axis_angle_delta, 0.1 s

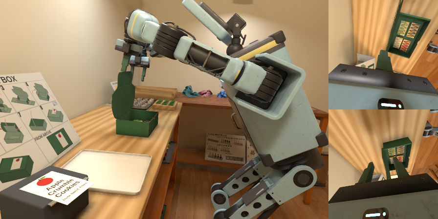R 610 -163 231, 4 33 -94, -100 3 -3, 54. L 618 34 286, 24 -1 -97, -97 2 -24, 0. Base. Camera 287 994 326, 13 -97 -22, -99 -15 5

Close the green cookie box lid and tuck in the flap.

right position: 0.0 0.0 0.0
left position: -1.0 0.1 -0.4; rotation: 0.41 0.90 0.16 0.3
base: 0.0 0.0 0.0
